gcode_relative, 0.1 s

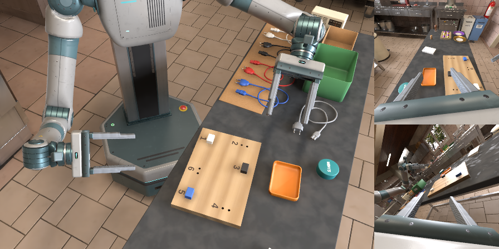R 552 -159 76, 15 97 -17, 61 -22 -76, 84. L 646 282 183, 66 -48 -58, -51 -85 13, 90. Camera 1147 -179 853, -63 21 -75, 31 95 0

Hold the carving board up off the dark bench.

T1 G91 G1 X-1.9 Y6.2 Z-4.4 A0.9 B3.5 C1.6 S83.7
T2 G91 G1 X4.3 Y-12.1 Z-5.8 A0.6 B2.2 C-0.9 S90.0
